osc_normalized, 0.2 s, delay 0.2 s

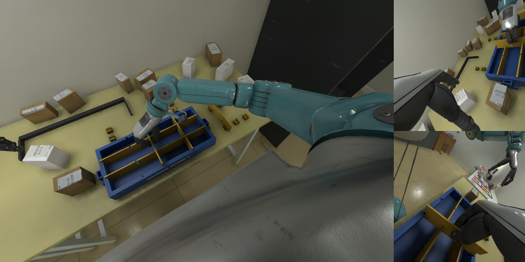R 428 -36 90, 0 0 -100, 0 100 0, 5, tips 16 37 125, 21 57 125, 4 57 126. L 468 310 216, 0 0 -100, -86 50 0, 96, tips 15 12 123, 21 -106 124, 4 -106 125. Base. Head -31 58. Camera 109 -36 604, 45 -27 -85, -52 -86 0

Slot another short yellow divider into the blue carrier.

[0.000, 0.000, 0.000, 0.000, 0.000, 0.000, 1.00, 0.000, -0.006, 0.001, 0.000, 0.005, 0.002, 0.000, -0.023, -0.003, 0.000, 0.000, 0.000, 0.000, 0.000, 0.000, -1.00, 0.000, 0.000, 0.000, 0.000, 0.000, 0.000, 0.000, 0.000, 0.000, 0.000, 0.000, 0.000, 0.000, 0.000]
